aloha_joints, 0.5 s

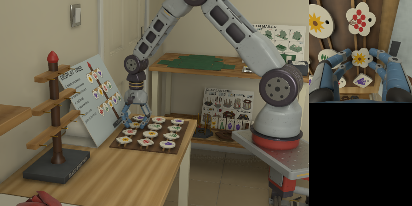R joints 47 41 104 0 35 -15, 667 -411 23, 0 0 -100, 84 -54 0, 42, tips 19 -29 146, 18 29 146, -18 29 146, -18 -29 146. Torso joints 385. Base. Camera 1152 1109 614, -33 -89 -30, -94 34 2
[0.829, 0.715, 1.817, -0.001, 0.609, -0.262, 0.33, 0.019, -0.029, 0.146, 0.018, 0.029, 0.146, -0.018, 0.029, 0.146, -0.018, -0.029, 0.146, 0.385, 0.000, 0.000, 0.000]

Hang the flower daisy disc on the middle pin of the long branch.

[0.828, 0.709, 1.820, -0.002, 0.606, -0.261, 0.16, 0.019, -0.018, 0.144, 0.018, 0.013, 0.143, -0.018, 0.014, 0.143, -0.018, -0.015, 0.143, 0.385, 0.000, 0.000, 0.000]
